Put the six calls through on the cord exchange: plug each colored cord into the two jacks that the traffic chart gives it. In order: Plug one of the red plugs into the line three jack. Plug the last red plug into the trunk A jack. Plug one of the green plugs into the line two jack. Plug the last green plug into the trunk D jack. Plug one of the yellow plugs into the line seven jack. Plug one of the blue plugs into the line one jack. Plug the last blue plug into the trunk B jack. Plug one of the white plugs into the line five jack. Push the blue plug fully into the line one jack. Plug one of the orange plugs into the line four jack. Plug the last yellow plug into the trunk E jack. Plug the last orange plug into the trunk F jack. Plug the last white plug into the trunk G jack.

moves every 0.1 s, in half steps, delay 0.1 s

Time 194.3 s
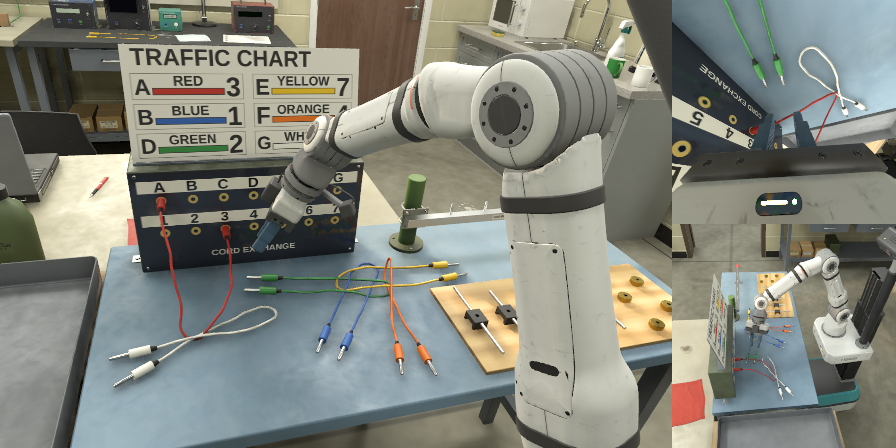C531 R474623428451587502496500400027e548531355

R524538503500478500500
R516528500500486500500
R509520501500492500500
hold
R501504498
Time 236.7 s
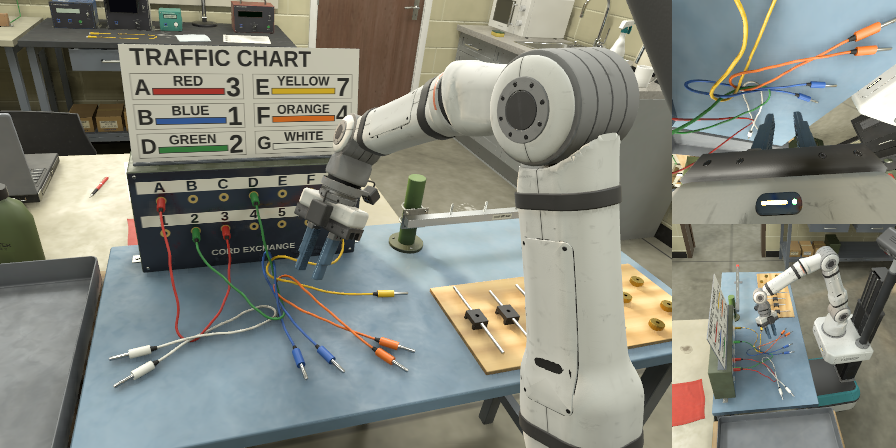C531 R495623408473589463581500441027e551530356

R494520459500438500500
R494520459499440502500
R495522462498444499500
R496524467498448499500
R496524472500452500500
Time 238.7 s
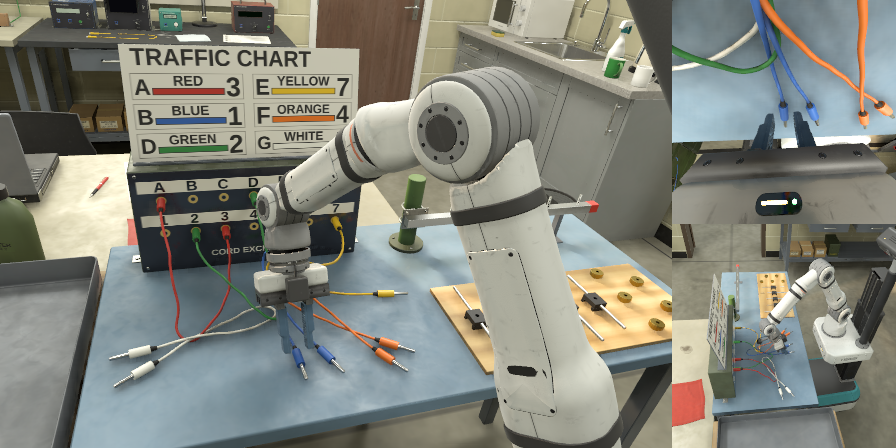C531 R494646388516589457593501535027e534537360

R502516501
R500508500
R500504500
hold
hold
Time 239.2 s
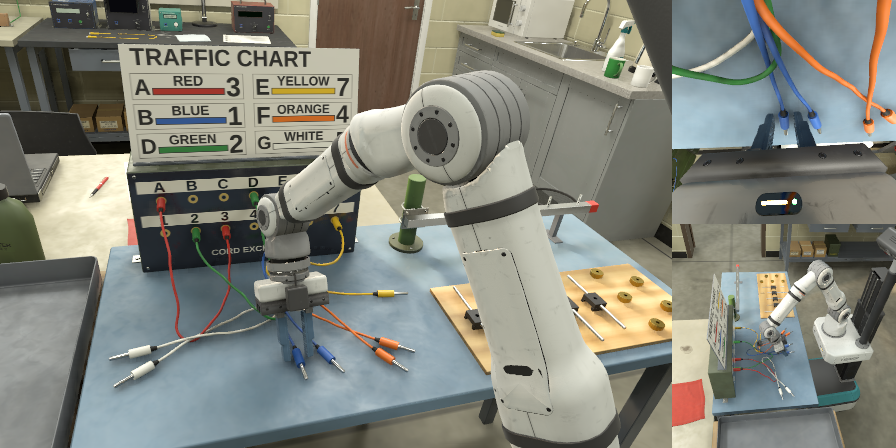C531 R494650388516589457594500535027e533538361

R500498500500500500473
hold
R500500500
hold
hold
hold
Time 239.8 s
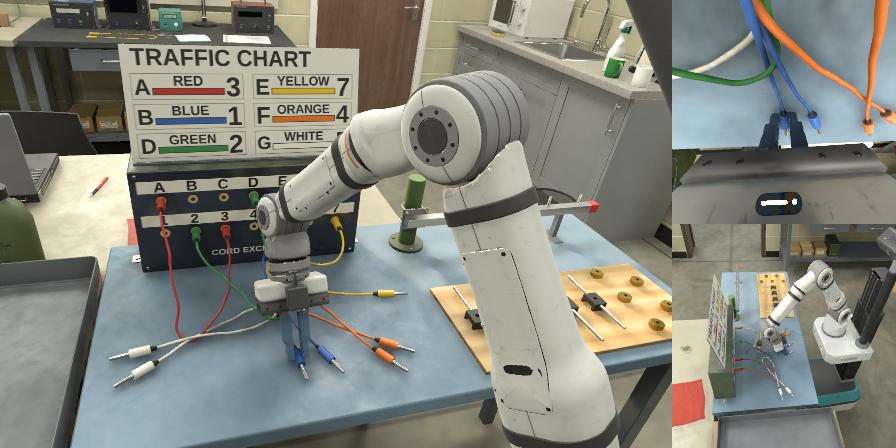C531 R494650389516589457594500535013e533538361

hold
hold
R498478499500512500500
R496456500501524498500
R492440502501536498500
R485438505500544500500
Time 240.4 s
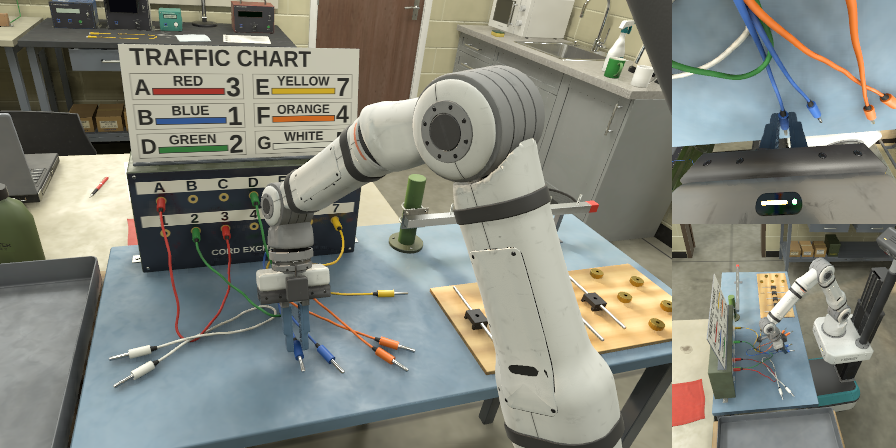C531 R493644389511589455597500524013e535537360

R478442510500552500500
R472450511500558500500
R467460516500560500500
R465468519500560500500
R463472520500560500500
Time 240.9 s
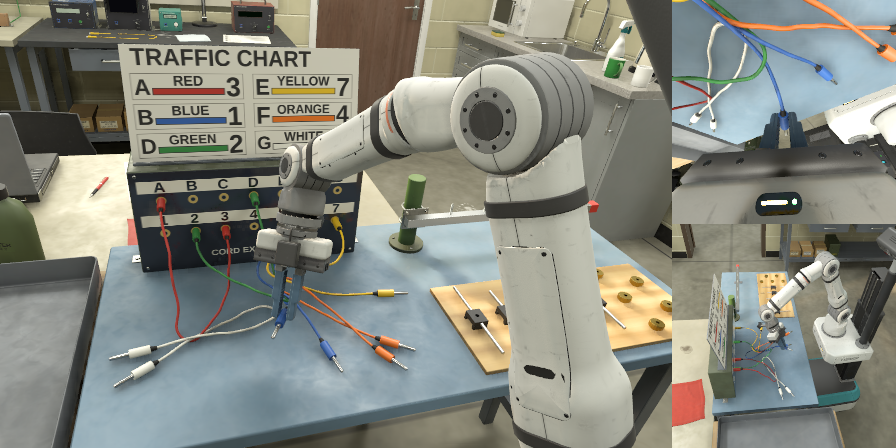C531 R486630392488589456596499473013e543532355

R462472521502558501500
R462474521502558501500
R462476521500560500500
R461478519500560500500
R461478519502560501500
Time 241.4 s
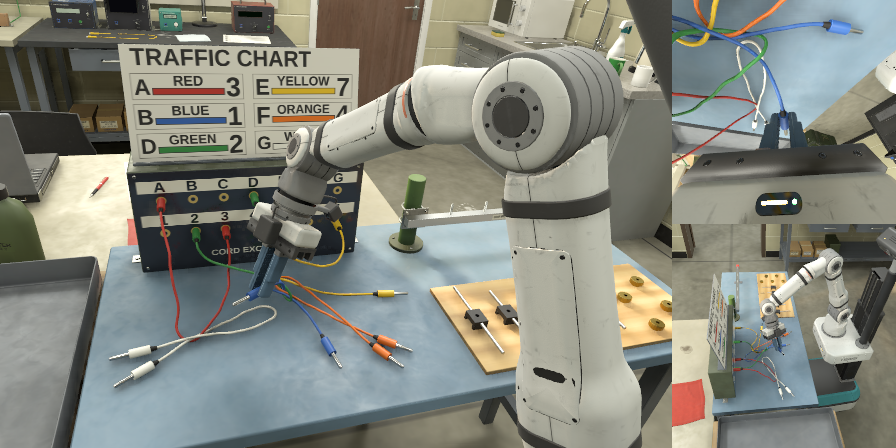C531 R476623397467589469567499426013e546530351

R460478516502560501500
R461480514502558501500
R459484510500558500500
R457486509500560500500
R455488508502560501500
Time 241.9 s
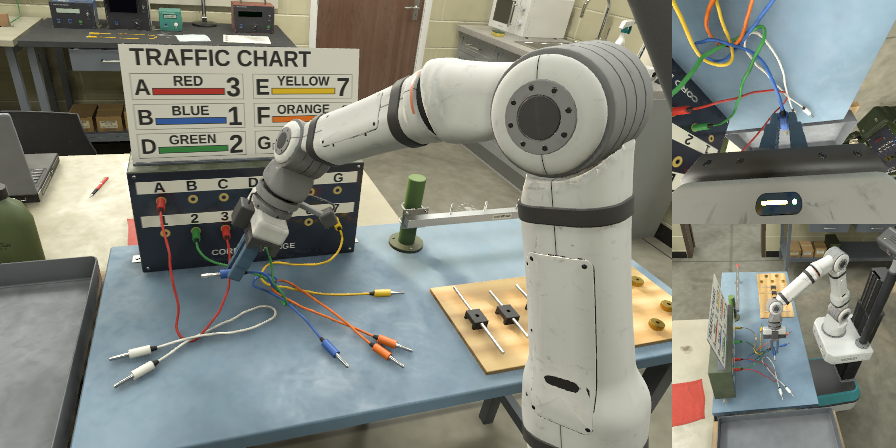C531 R465618401455589491518500402013e548527345

R455490506502560501500
R454492503500560500500
R455494501500560500500
R455498501501560503500
R455502501501560503500
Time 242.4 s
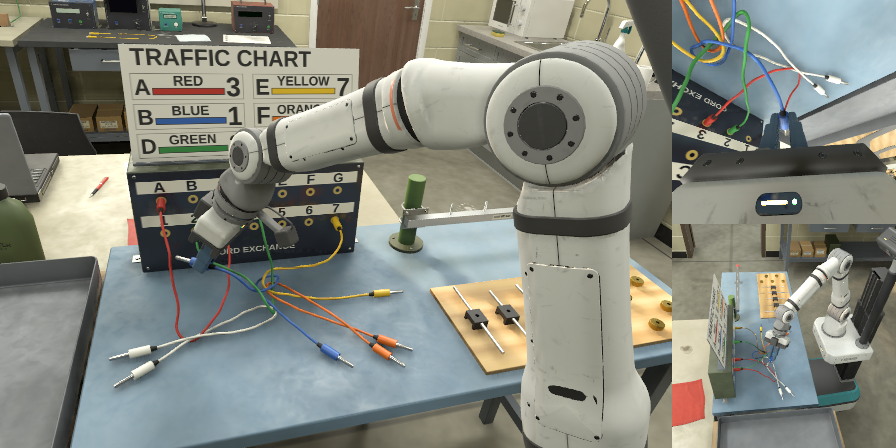C531 R453616402457589517463500407013e545527340

R456508500500560500500
R457510502500560500500
R457516505500562500500
R457520514500560500500
R454526538502550501500
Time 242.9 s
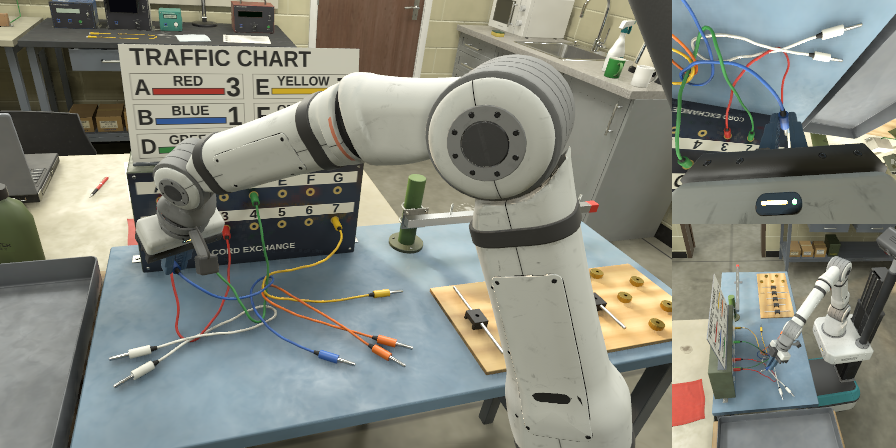C531 R441619403473589537420500441013e534531341

R457530561501536503500
R468528574499524502500
R478522573500514500500
R485518561502512501500
R489514549502514501500
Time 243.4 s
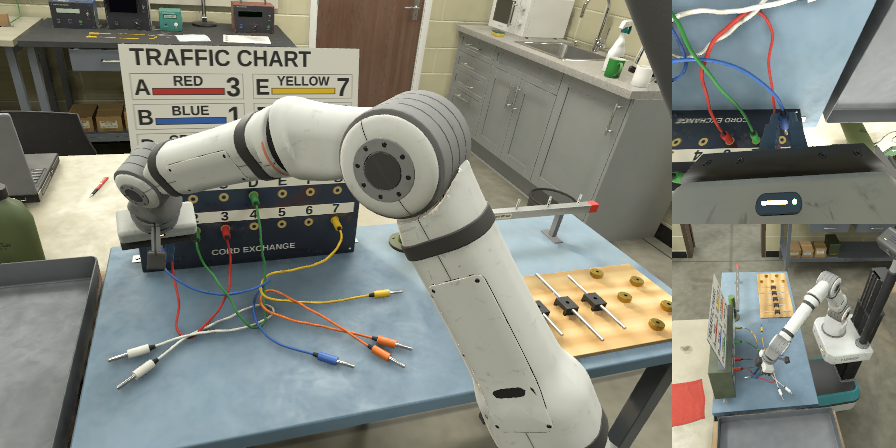C531 R432626420484589543407500464013e518542350

R491510534500514500500
R494506522500510500500
R498504511
hold
hold
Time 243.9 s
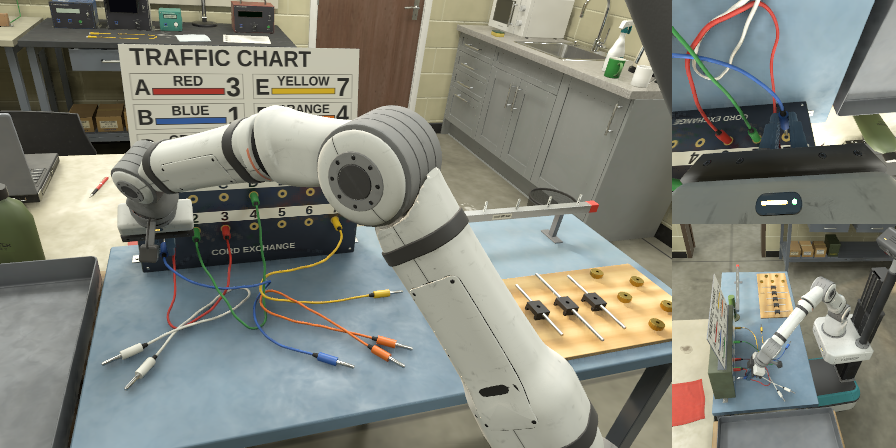C531 R430629426487589544404500472013e513547355

hold
R499500502
R500500504
R500500507500502500500
R499500509
R498500508
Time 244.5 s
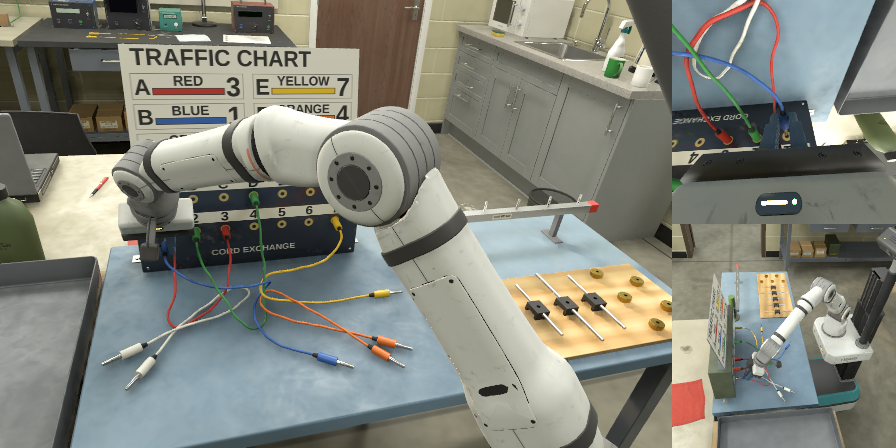C531 R430629428487589544404500473013e513548356

R498500508
R498500508
R498500511
R497500512
R497500512
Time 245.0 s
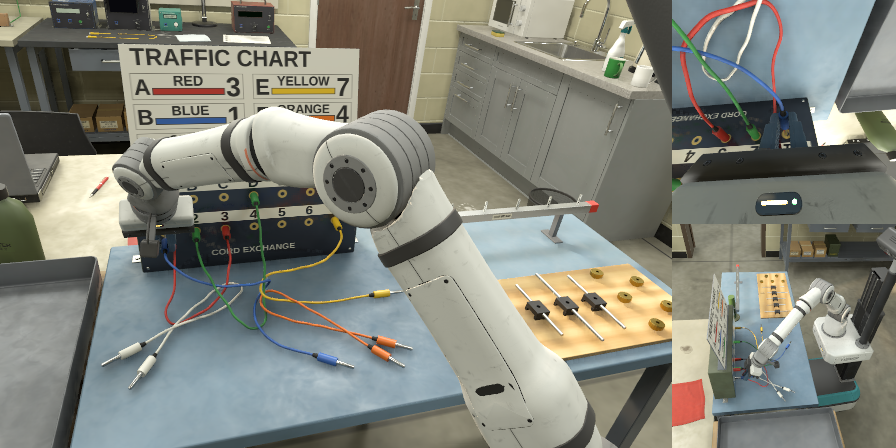C531 R429629430487589544404500473013e512549357

R497500512
R497500512502500501500
R497500512508500502500
R499498513514500504500
R499498513518500506500
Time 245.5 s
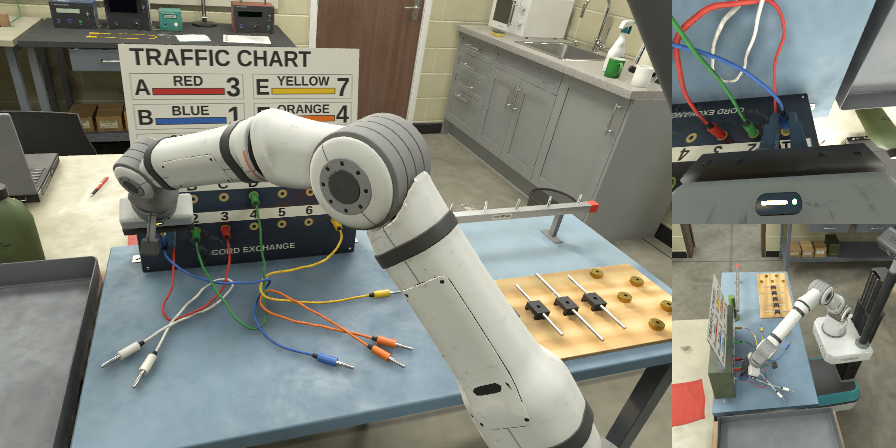C531 R428629432486587547404500472013e511550358

R496498514519500507500
R496498514519502504500
R496496514514502504500
R496498519510500503500
R497496521
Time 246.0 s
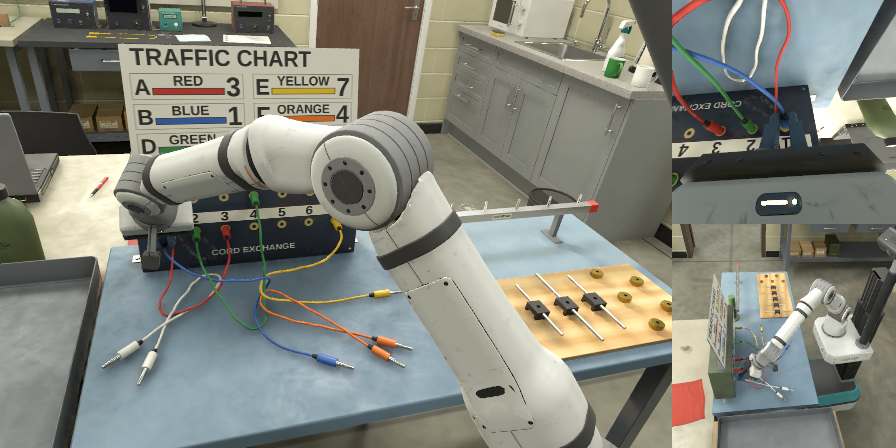C531 R428629434484580558404500473013e512549356

R497498521
R497498521
R497498521
R496498523
R501500503500500500500
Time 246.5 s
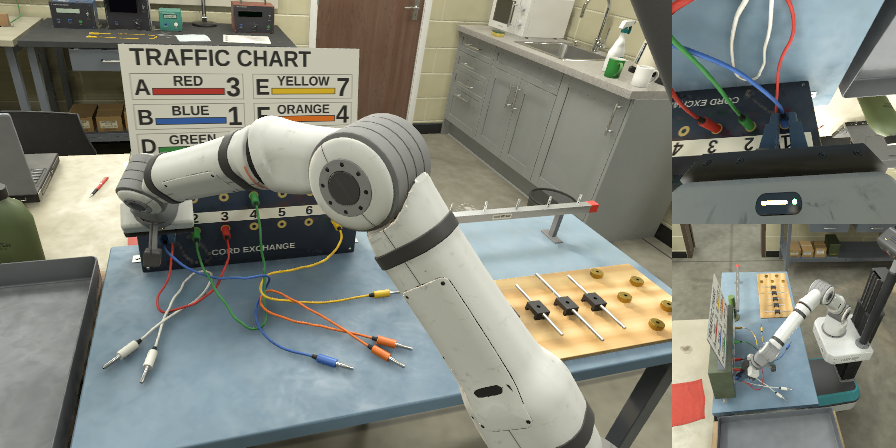C531 R427629437483580558404500472013e511550357

R501500503502500501500
hold
hold
hold
hold
R502498501502502501500
